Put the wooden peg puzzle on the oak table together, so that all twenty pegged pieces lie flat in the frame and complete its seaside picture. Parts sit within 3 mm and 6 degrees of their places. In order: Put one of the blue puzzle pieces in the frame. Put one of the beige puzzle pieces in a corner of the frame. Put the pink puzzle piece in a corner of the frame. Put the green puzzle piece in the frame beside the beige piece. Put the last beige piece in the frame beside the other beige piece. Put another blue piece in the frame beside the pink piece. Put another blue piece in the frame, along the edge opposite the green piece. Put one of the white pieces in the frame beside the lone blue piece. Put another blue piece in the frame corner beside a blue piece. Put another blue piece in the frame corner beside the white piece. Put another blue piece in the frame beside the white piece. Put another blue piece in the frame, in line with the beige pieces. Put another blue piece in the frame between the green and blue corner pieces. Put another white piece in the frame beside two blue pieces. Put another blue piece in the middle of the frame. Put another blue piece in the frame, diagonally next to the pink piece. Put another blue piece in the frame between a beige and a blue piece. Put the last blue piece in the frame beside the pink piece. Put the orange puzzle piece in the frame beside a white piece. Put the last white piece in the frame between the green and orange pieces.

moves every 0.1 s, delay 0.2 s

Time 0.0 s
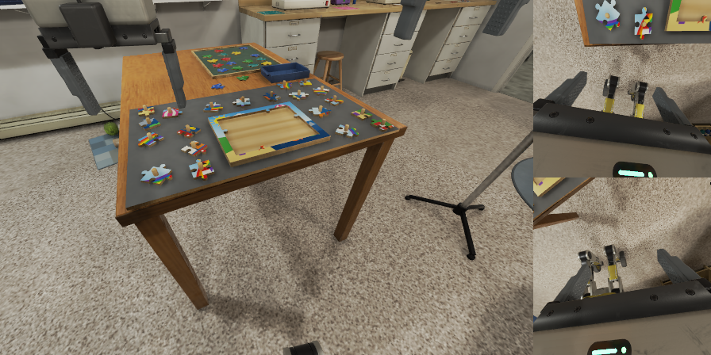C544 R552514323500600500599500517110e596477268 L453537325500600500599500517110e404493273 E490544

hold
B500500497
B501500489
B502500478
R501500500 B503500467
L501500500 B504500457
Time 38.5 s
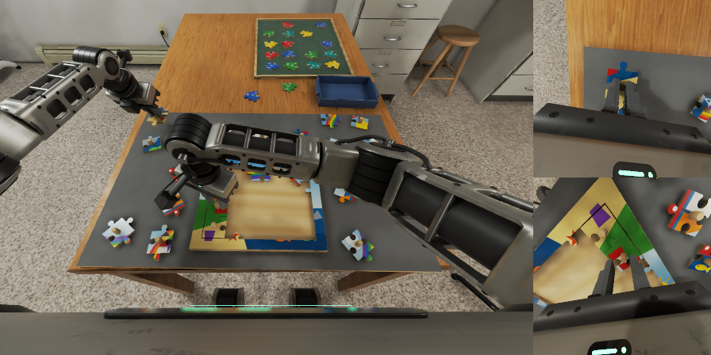C557 R470617307500600500410500543026e541568294 L416613381507592539598500482010e402557289 E500557

R555499513 L537499454499523500500
R559499514 L537500454500523499500
R560500514 L536501454500523499500
R559501514 L536501454499524500500
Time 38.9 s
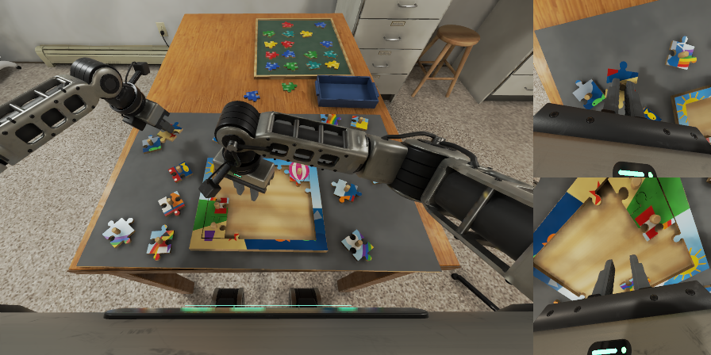C557 R491615312499600500410499543026e559568296 L433611360519592534586501449010e391558278 E500557

R559500514 L536500454499524500500
R559500515 L536500454499523500500
R559500515 L536501454500523500500
R559501514500499499500 L536501454500523499500e497500496
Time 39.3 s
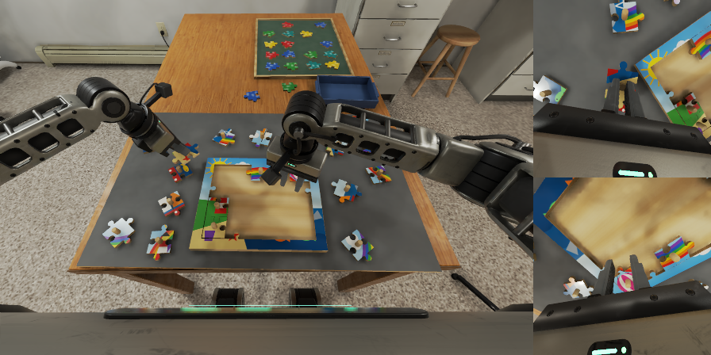C557 R517615318499600500410499543026e582566291 L448611340530592525563501423010e386558271 E500557

R559500514 L535500454500523499500
R560500514 L534500454499523500500
R560500514 L535500454499523500500
R559501514 L534500454500522500500
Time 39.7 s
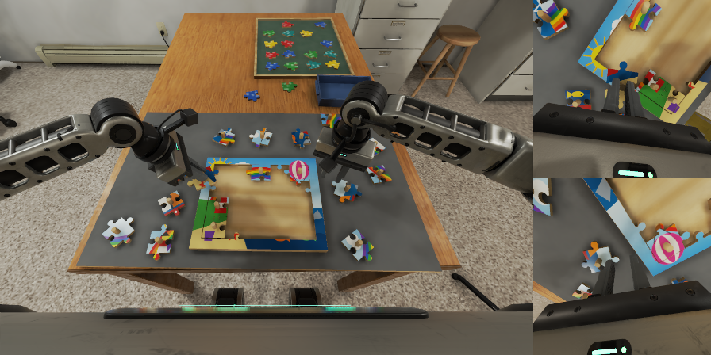C557 R543614324500600500409500542026e600560282 L463611320537592514533501406010e385558269 E500557

R556501514 L532501456500521500500
R551501512 L529502460500520500500
R538502509 L522502471500515500500
R523504506 L513502482499509500500
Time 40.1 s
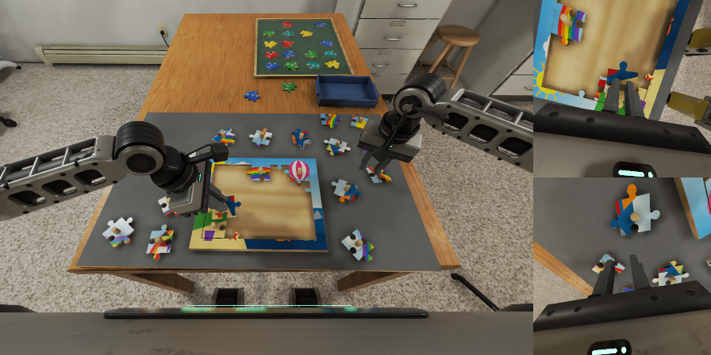C557 R568615329500600500409500542026e611554273 L477611300539592501501501400010e388562271 E500557

R510505503 L506504492
R503505501 L502505498
R500503500
hold
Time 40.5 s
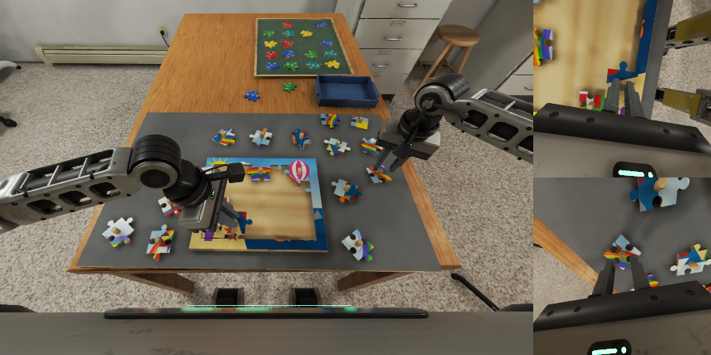C557 R577616331500600500409500542026e614552270 L482612293538592496490500401010e392566273 E500557

L500500500
hold
R500501500 L500501500
R499504500 L500505500
R499507499 L501510500
R499509499 L501512500
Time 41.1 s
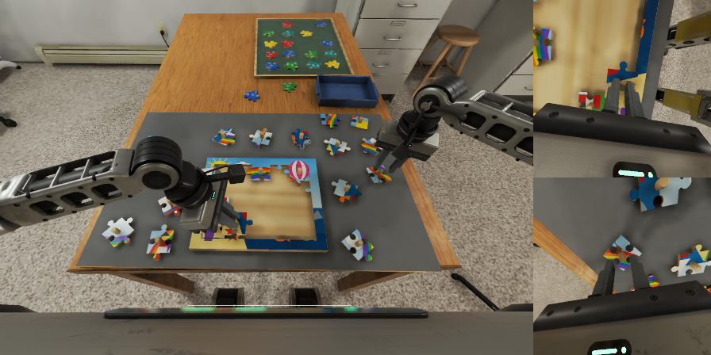C557 R577617331500600500409500542026e614552270 L482613293539592496490500401010e392566273 E500557

R500510500 L501511501
R500509500 L500510501
R500508500 L500508500
R500506500 L500506500
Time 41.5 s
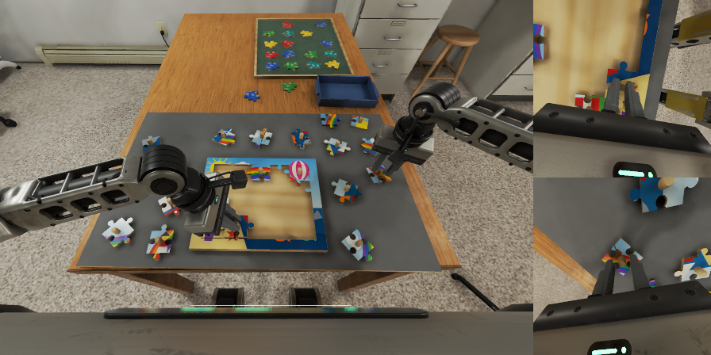C557 R577621331500600500409500542026e613554270 L483618293539592496490500401010e393568272 E500557

R500504500 L500504500
L500502500
hold
hold
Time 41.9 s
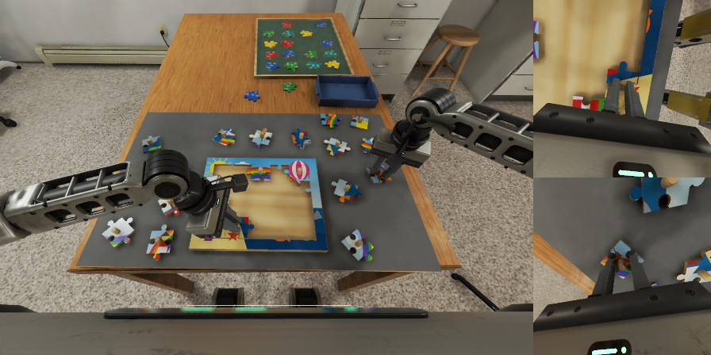C557 R576623331500600500409500542026e613555270 L482620293539592496490500401010e393568271 E500557

R500500500500500500474 L500500500500500500516
hold
hold
hold
R500496500 L500496500
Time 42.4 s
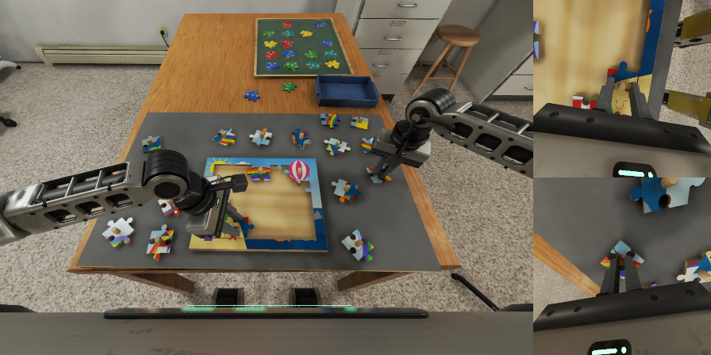C557 R576623331500600500409500542011e613555270 L482620293539592496490500401026e393568271 E500557

R500488500 L500489500
R498482500500497500500 L499485502
R495480499500492500500 L498486507500500501500
R489481498500483500500 L497490515500500503500
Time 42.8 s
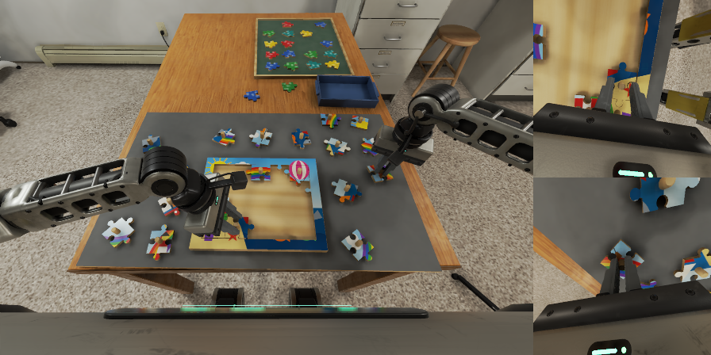C557 R576620331500600500409500542010e613554270 L482617293539592496490500401026e393568272 E500557

R482485496500473500500 L495495524501501504500
R476490494499465500500 L493498531501501505500
R474495493499460500500 L492499535500500505500
R473497494500458500500 L492500536500499506500
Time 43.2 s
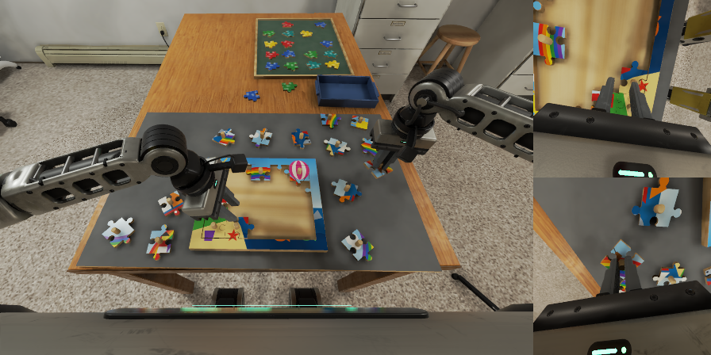C557 R571613330500600501401500512010e614551271 L481614301535594497489500401026e394566276 E500557

R473499494500458501500 L492501536501500506500
R472500494500459501500 L492501537501500506500
R473500493500459500500 L492500537501500505500
R473500493500458500500 L492500536501500505500
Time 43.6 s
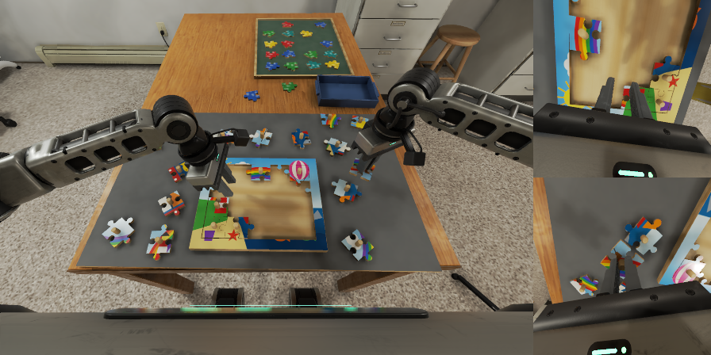C557 R559612327500600500412500452010e610552276 L477614317526596497489500401026e399564282 E500557

R473500493500458500500 L491500536501500506500
R473500494500458500500 L492500536501500506500
R473500493500458500500 L492500536501500506500
R472500493500458500500 L492500536501500506500
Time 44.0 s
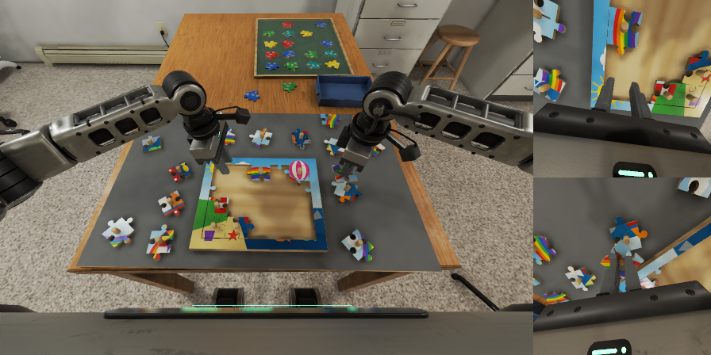C557 R547612324500600500457500410010e606553281 L474614333518598498489500401026e406561289 E500557

R472500494500458500500 L491500536501500506500
R473500494499458500500 L492500537501500506500
R473500494499458501500e483496515 L492500537501500506500
R474501494500460501500 L492501535501499505500
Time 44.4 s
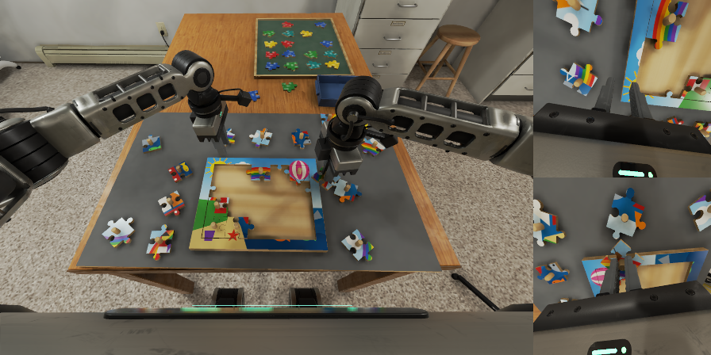C557 R535612322500600500519500402010e599553287 L470614348510600498489500401026e414558296 E500557

R475501494500462500500 L492501533501499505500
R479501494500468500500 L493503528501500504500
R486502497500478500500 L496504519501500503500
R493503498500488501500 L497506510501500502500
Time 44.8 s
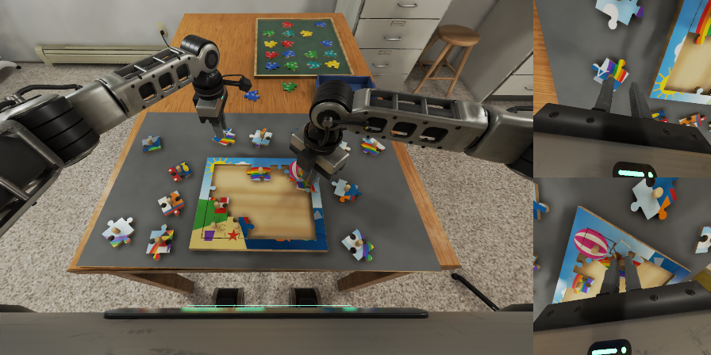C557 R524612319500600500570500429010e592552293 L468614363502600499489499401026e426554302 E500557

R497504499 L499506504
R500504500500499500500 L500505501
hold
hold
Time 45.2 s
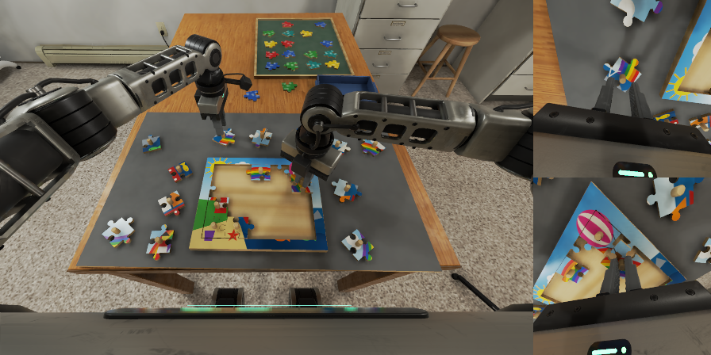C557 R521613318499600500581500441010e589552294 L467617367500600500489500401026e433552304 E500557

hold
R501505500 L500504500
R501510500500501500500 L500507499
R501512500 L500509499
R500511500 L500510500
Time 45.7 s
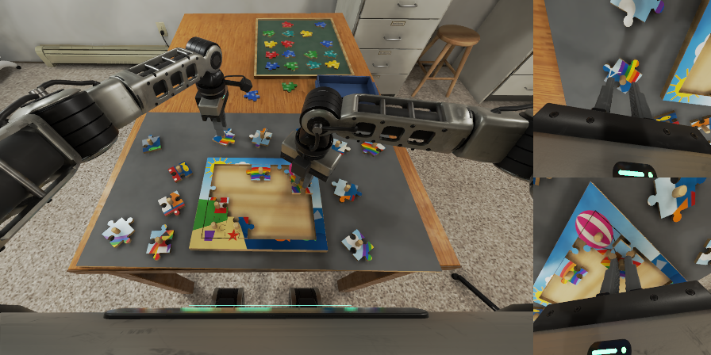C557 R521615318500600500581500441010e589553294 L467618367500600500489500401026e433553304 E500557

R500510500 L500510500
R500509500 L500508500
R500506500 L500505500
R499504500 L501503500
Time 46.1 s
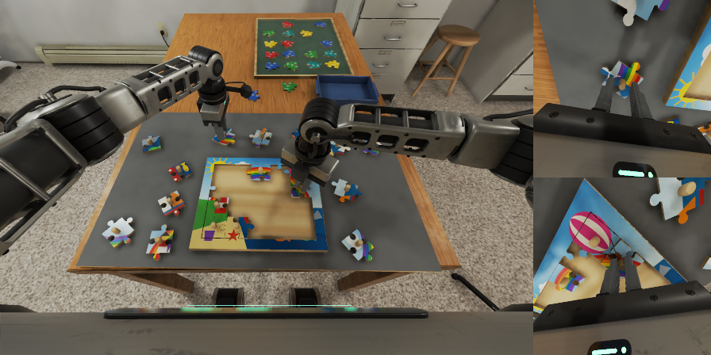C557 R522620318500600500580500440010e589555293 L467622367500600500489500401026e434554304 E500557

hold
L500501500
hold
hold
R500500500500500500516 L500500500500500500474
